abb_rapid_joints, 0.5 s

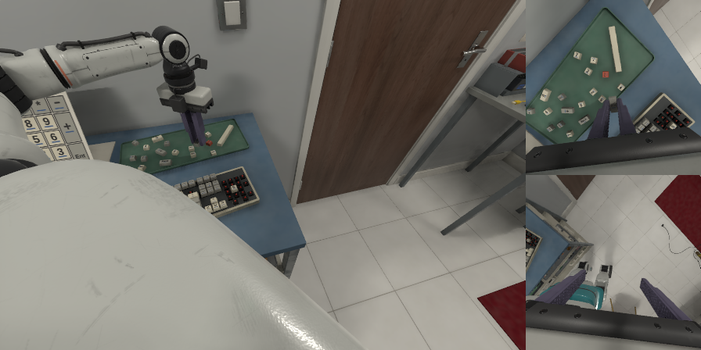R joints 160 40 -116 100 -36 106 -125, 314 -200 1265, 0 0 -100, 0 -100 0, 128. L joints 83 89 -84 97 89 -89 32, 375 532 930, 0 2 -100, 40 -91 -1, 17. Torso joints 371. Base. Head 41 49. Camera 129 52 1337, 50 44 -75, 66 -75 0
T_ROB_R: MoveAbsJ [160.4,40.0,-115.9,99.7,-36.0,105.8,-125.0], vmax, fine, tool0;
T_ROB_R: g_MoveTo 128.0;
T_ROB_L: MoveAbsJ [83.2,89.1,-84.3,97.2,88.9,-88.9,32.0], vmax, fine, tool0;
T_ROB_L: g_MoveTo 17.1;
Set_torso [370.6];
Set_base [0.0,0.0,0.0];
Set_head [41.2,48.7];

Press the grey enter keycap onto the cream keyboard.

T_ROB_R: MoveAbsJ [160.5,40.0,-115.9,99.8,-36.0,105.7,-125.0], vmax, fine, tool0;
T_ROB_L: MoveAbsJ [83.9,82.5,-84.9,117.0,88.9,-89.5,82.7], vmax, fine, tool0;
T_ROB_L: g_MoveTo 8.9;
Set_base [-0.2,0.0,0.0];
